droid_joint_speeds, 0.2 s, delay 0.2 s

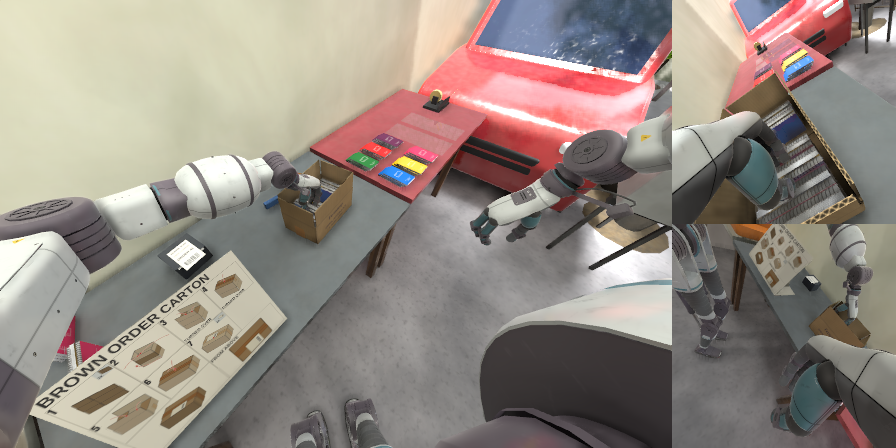R joints 6 124 -39 123 -39 30 94, 347 -529 271, -7 -24 -97, 36 90 -25, 37, tips 21 29 153, 29 86 154, 6 86 154. L joints 80 23 -93 82 62 -46 21, 733 -72 116, -5 6 -100, -70 71 8, 25, tips 23 -37 152, 30 -82 154, 6 -82 154. Torso joints 557. Base. Head -14 52. Camera 118 -19 770, 60 -15 -78, -25 -97 0

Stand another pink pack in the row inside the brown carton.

[0.00, -0.01, 0.01, -0.01, 0.00, 0.01, 0.00, 0.69, 0.000, 0.000, 0.000, 0.000, 0.000, 0.000, 0.000, 0.000, 0.000, -0.01, -0.01, 0.00, -0.02, 0.00, 0.00, -0.01, 0.92, 0.000, 0.000, 0.000, 0.000, 0.000, 0.000, 0.000, 0.000, 0.000, 0.000, 0.000, 0.000, 0.00, 0.00, 0.00]
